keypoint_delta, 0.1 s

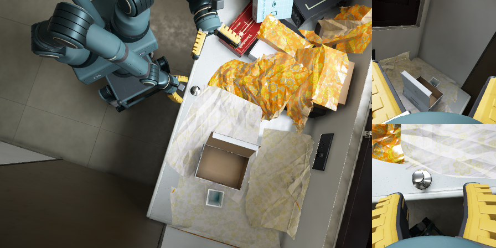R -19 1134 240, 58 80 -12, -24 3 -97, 60. L 90 762 270, 32 7 -95, -94 -12 -32, 87. Camera 2060, 0 100 8, 100 0 0

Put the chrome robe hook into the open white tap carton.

R539511528484514491480510501 L500500500495500498504501501
